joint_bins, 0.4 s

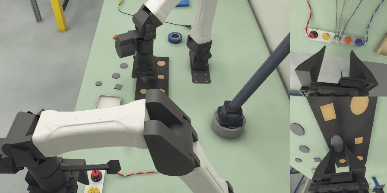R joints 28 -3 131 50 88 -60, 271 -227 20, 1 4 -100, -100 4 -1, 32. L joints 1 27 75 81 90 -1, 398 297 106, -5 0 -100, 3 100 0, 75. Camera 236 575 748, 3 -68 -73, -100 -3 -1

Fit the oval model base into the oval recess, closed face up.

129 130 126 127 128 129 86 128 128 128 128 128 128 255
